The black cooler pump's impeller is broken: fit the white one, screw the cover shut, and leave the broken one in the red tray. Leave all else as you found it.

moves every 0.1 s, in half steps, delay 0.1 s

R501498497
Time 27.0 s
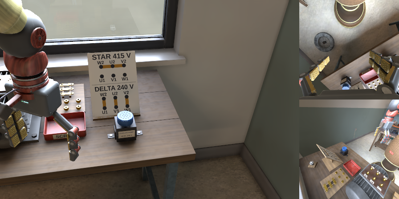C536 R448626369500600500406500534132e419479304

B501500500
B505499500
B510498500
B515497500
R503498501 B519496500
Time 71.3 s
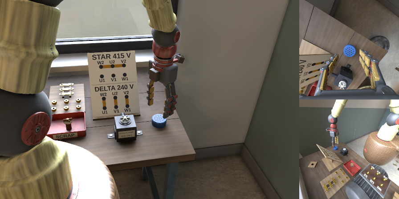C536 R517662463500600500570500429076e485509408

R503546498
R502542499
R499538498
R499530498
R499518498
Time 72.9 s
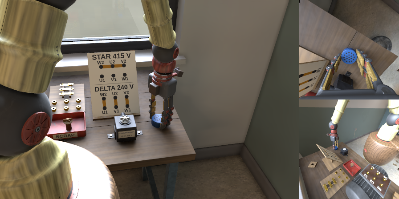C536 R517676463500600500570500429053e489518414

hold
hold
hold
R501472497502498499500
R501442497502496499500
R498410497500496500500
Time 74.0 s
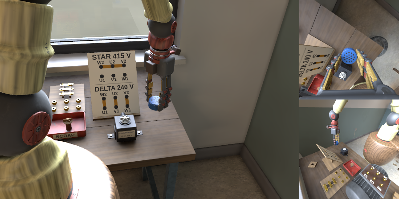C536 R513654461500600500573500432052e480501401

R404494443498488501500
R412498450498488501500
R437512462
R461524477499496503500
R483532489
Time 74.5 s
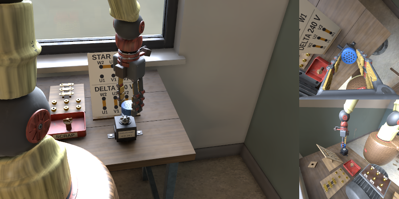C536 R489651447501600500580499440052e468494394

R496534493
R501522497
hold
hold
hold
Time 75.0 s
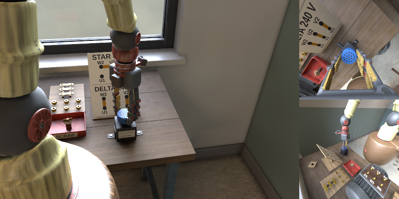C536 R487658446500600500580500440052e468497398

hold
hold
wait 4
R502500496
R502504496
R502506496
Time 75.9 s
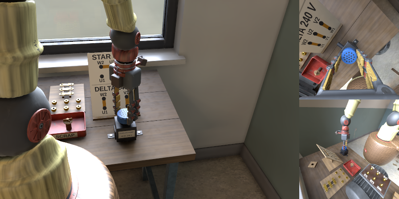C536 R487658446500600500580500440052e469497398

R501506497
hold
hold
R502498496500526500500
R502498496500554500500
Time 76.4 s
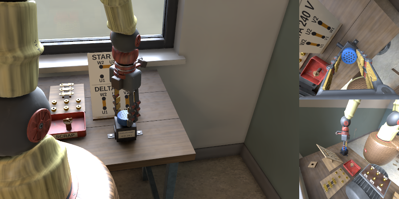C536 R487660446500600500580500440052e469498399

R502498496500580500500
R502498496500600500500
R502500496500610500500
R502498496500612500500
R502500496500612500500
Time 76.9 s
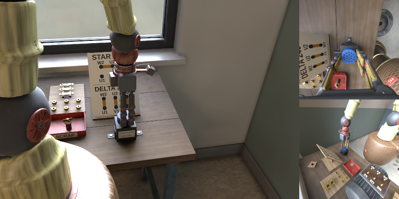C536 R487660446500600501519501402052e469498398

R502500496500612500500
R502500496498612501500
R502500496498612501500
R502500496500612500500
R502498496500612500500
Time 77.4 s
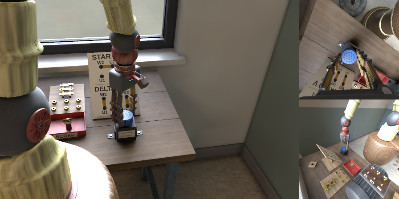C536 R487660446500600500433500425052e469498399

R502500496498612501500
R501500494500612500500
R501500494501612502500
R501500494501612502500
R501498494498612501500
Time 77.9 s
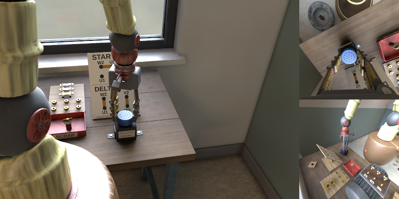C536 R487660446500600500404500528052e469498399

R499498496499612503500
R499498496501612502500
R499498496501612502500
R501498497501612502500
R501498497501612502500
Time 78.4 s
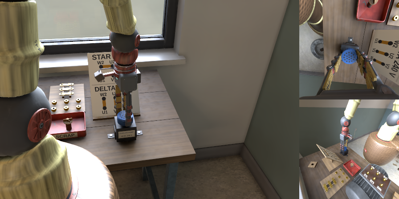C536 R487660446500600500473500596052e469498399

R501498497501612502500
R501498497500612500500
R501498497500612500500
R501498497502612499500
R501498497502610499500
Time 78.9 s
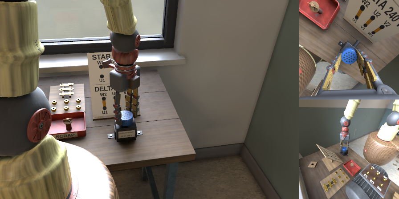C536 R487660446500600500569500573052e469499399

R501498497500606500500
R501498497500590500500
R501498497500568500510
R501498497500538500509
R501498497500514500500
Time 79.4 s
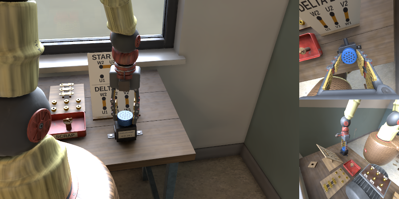C536 R487660446500600500600500495052e469499399

hold
hold
hold
R502496499502494499500
R502496499502466499500
